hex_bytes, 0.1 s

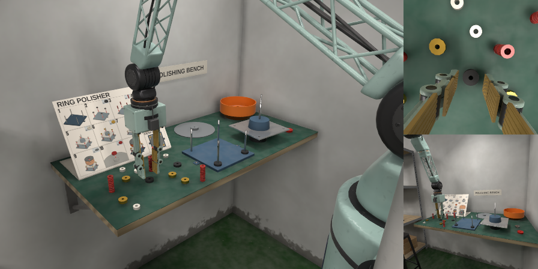R -187 575 1028, 0 100 0, 77 0 63, 46. Base. Camera 625, 0 39 92, 100 -1 0

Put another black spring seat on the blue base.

800801832800800800BD7800800800
